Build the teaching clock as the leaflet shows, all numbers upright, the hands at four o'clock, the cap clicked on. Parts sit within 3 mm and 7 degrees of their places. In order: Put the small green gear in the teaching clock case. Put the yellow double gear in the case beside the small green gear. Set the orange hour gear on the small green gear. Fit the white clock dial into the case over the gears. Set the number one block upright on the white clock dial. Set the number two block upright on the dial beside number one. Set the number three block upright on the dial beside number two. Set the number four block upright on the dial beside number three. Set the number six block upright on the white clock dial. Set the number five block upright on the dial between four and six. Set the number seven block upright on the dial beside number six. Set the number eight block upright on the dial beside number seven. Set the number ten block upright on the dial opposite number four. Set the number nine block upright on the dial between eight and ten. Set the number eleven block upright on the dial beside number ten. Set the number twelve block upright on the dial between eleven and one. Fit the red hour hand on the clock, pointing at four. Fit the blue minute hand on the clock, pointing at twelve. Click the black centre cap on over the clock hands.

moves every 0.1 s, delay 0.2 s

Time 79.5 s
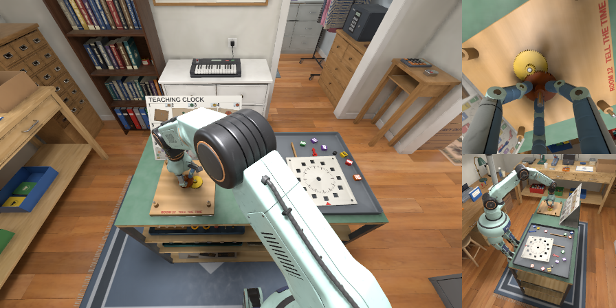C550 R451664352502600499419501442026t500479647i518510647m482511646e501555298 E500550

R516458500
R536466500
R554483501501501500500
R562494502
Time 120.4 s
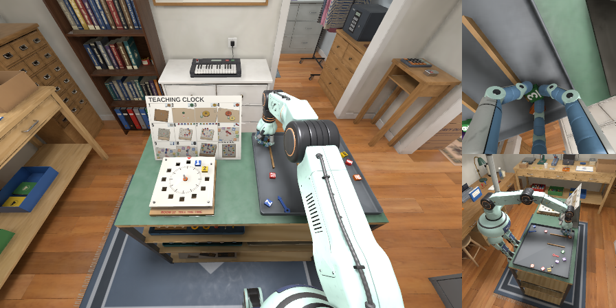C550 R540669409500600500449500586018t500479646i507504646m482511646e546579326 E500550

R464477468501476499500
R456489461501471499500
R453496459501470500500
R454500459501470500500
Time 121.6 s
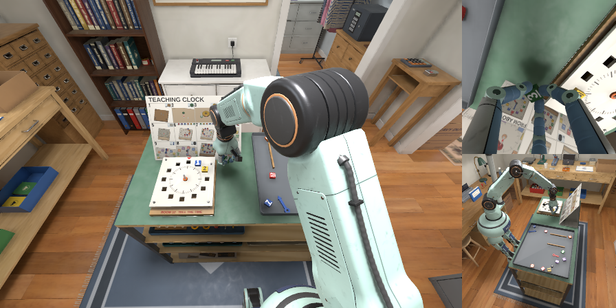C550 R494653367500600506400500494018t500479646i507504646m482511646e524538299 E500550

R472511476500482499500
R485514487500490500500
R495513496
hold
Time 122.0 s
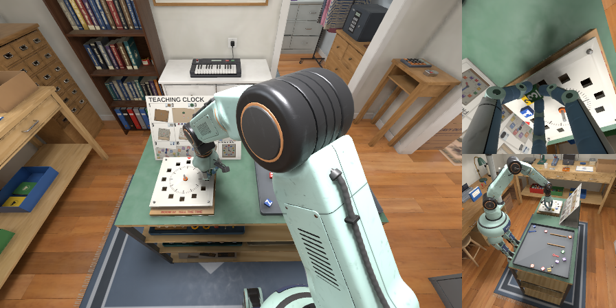C550 R475655350500600508412504453018t500479646i507504646m481511647e516537293 E500550

R500502500
hold
hold
R501502499499499500500
R501503498498499501500
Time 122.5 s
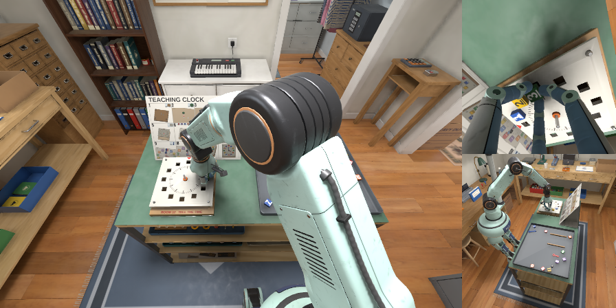C550 R474659349499600508413503451018t500479646i507504646m481511647e515538293 E500550

R501504499
R500505500i493496496m511490494
R500505500
R500505500
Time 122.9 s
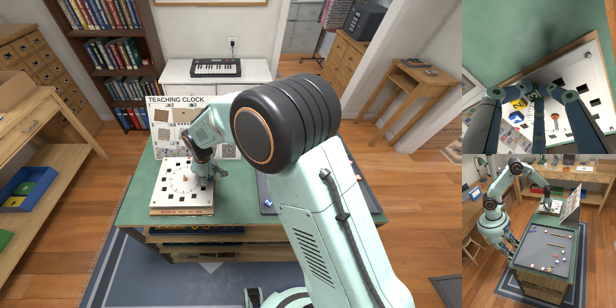C550 R474659349498600506413502450018t500479646i506504646m481511647e515538294 E500550

hold
hold
Rt500506498i495497497m508493496
Rt500502499i498499499m503498499
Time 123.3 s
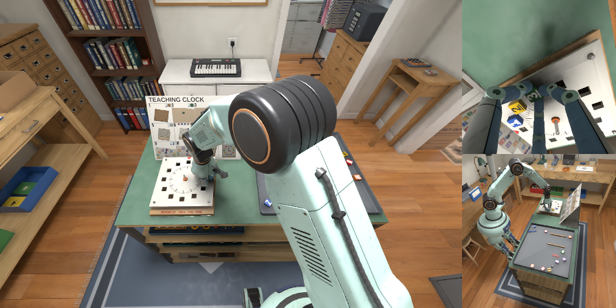C550 R474662349498600506413501450018t500479646i507504646m481511647e514539295 E500550

Rt500499500i501501500m499501500
Rt500497500i503502500m497502500
Rt500495500i505503500m496502500
Rt500493500i515508500m494503500
Ri515508501m497501500
Rt500498500i515508501m500499500
R500499500t500502500i512507501m501499500
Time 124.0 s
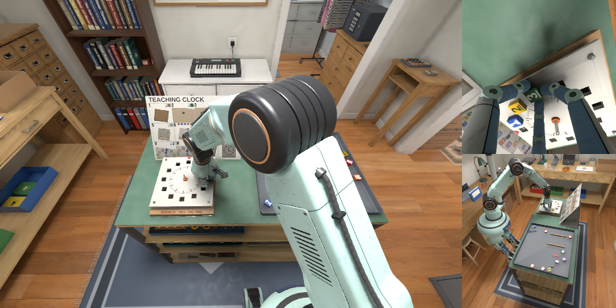C550 R474662349498600506413501450029t500473646i512507645m477513647e514539295 E500550

R500492500i510505501
R501483501i507504501
R508472508500505500500i499499501
R518467516500511500500i495498500
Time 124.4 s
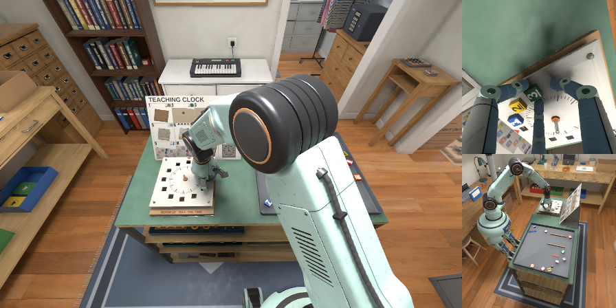C550 R474660349498600506413501450041t500473646i527515646m476513647e515539294 E500550

R531477528500518501500i494497500
R541491539500525501500
R546499543500528501500
R546500544501528502500
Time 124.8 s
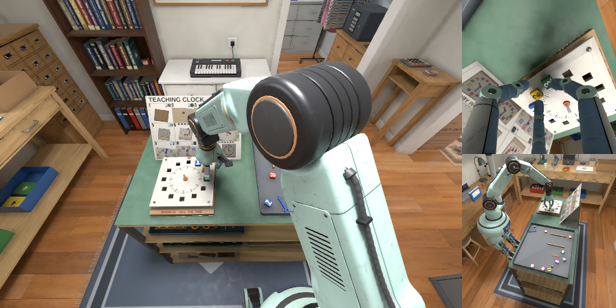C550 R481649356498600507407501464039t500473646i525515647m476513647e521534293 E500550

R545500541501528502500
R545500541501528501500
R546500543501528501500
R546500543501528502500
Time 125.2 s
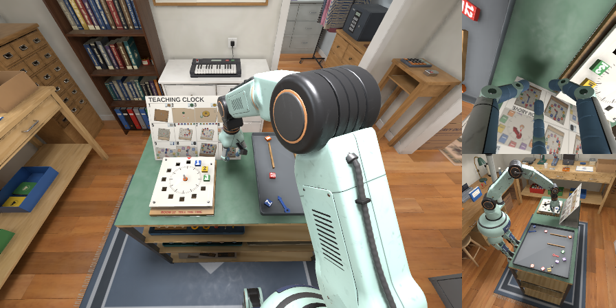C550 R501648375498600507400498506038t500473646i523514647m476513647e529539301 E500550

R545500542501528502500
R544500542502527501500
R545500542502527501500
R545502542501527502500
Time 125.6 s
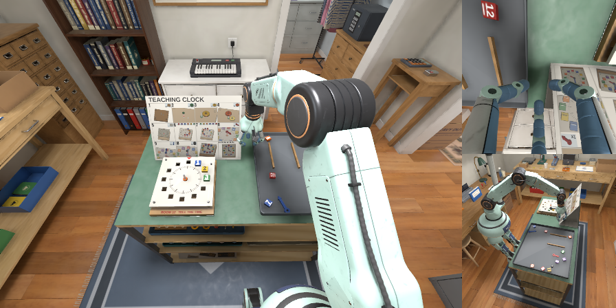C550 R521648394499600508412495548038t500473646i523514647m476513647e538548311 E500550

R543510541501527502500
R538520536502523502500
R527530525502516501500
R514535513501509500500
